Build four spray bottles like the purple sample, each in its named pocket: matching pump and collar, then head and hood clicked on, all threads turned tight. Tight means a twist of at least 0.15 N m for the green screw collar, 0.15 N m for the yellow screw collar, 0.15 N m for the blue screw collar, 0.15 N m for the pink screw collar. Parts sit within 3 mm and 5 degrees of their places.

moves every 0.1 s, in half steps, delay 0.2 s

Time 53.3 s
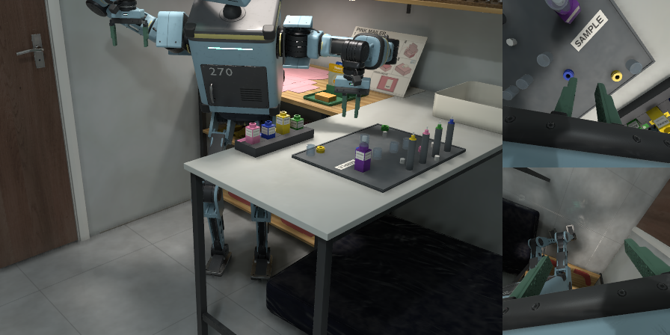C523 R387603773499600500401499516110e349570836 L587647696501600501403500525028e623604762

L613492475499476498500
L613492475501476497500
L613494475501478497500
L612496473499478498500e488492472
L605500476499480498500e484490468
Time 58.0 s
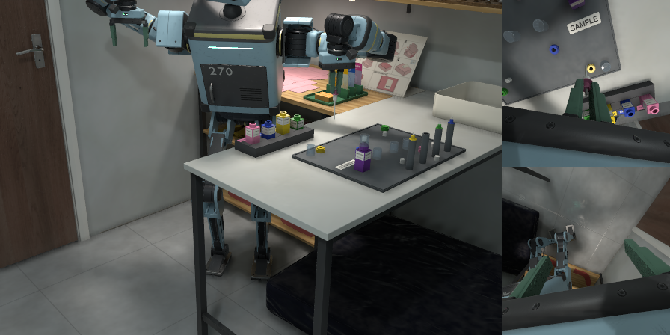C523 R387603773499600500401499516110e349569836 L567628700502600500402502481011e617600751

L375504527e439472437
L375504527e430474437
L375504527501498502500e420482435
Re499502498 L375506527e411476439
L386508524e418468454
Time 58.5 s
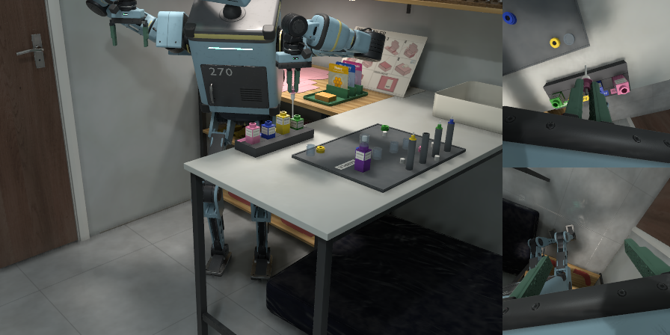C523 R387603773499600500401499516110e349569836 L533629707502600500402502480011e601595734

L403512520e420478462
L431522514500498500500e442494473
L460528509e467510483
L483518502e490508494
hold
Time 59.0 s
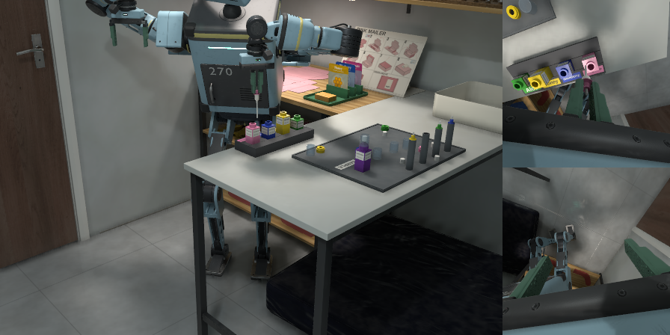C523 R387603773499600500401499516110e349570835 L505632713502600500402502479011e579590721

hold
hold
L501518502
L502538504501500502500
L503560501
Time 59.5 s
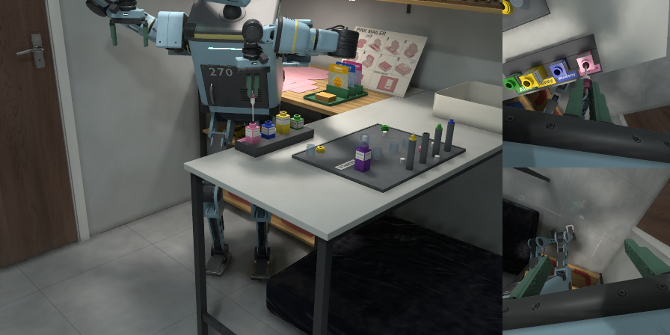C523 R387603773499600500401499516110e349570836 L503635714501600500402501479011e577590720

L502574499
L500574500
L500564500
L500548500
L500530500
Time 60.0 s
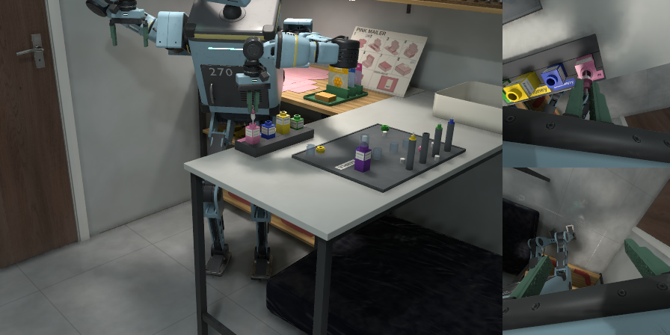C523 R387603773499600500401499516110e349570835 L503650714501600501402501479011e579599720

L500516500
L500508500500500500514
hold
L500502500
hold
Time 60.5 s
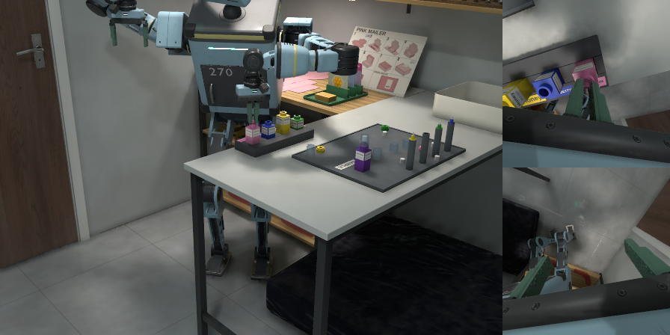C523 R387603773499600500401499516110e349570835 L503658714501600501402501479015e579604720

hold
hold
L500476500
L507452501500500500503
L536444500500498500500e533464517
L571452498502496499500
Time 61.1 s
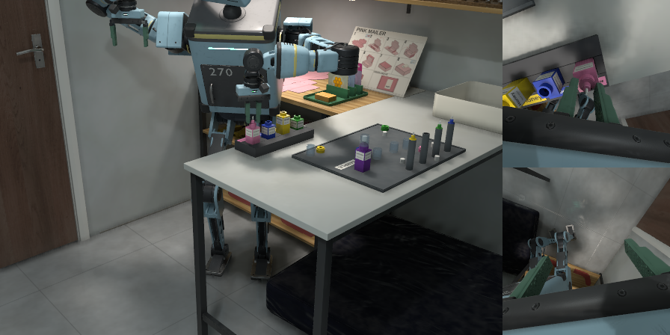C523 R387603773499600500401499516110e349570835 L503657714501600500402501479025e579603720

L600468499500494500500
L619484496500492500500
L623492496500492500500
L624496498502494499500
L624498498502494499500
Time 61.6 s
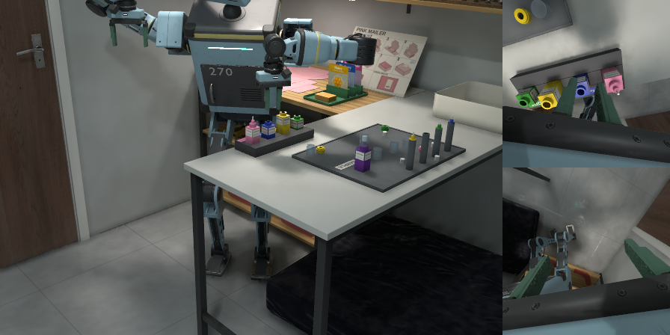C523 R387603773499600500401499516110e349570835 L524646714500600500403501474028e598598731

L625498495499492498500
L626498497499492498500
L624498498500492500500
L623498496500492500500
L624498498499492498500
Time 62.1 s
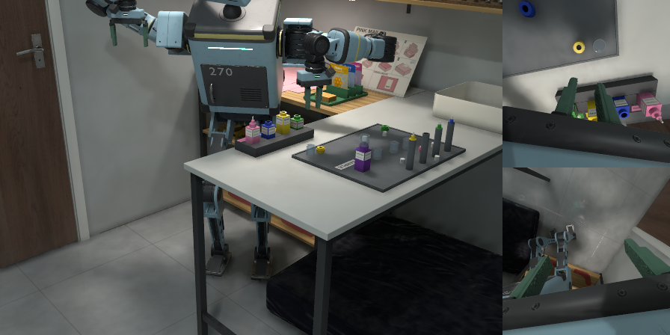C523 R387603773499600500401499516110e349570835 L558645713501600501405501468028e620601756

L624496498499492498500
L623496496499492498500
L623498496502492499500
L623498496502494499500
L623498496499494498500e508506534
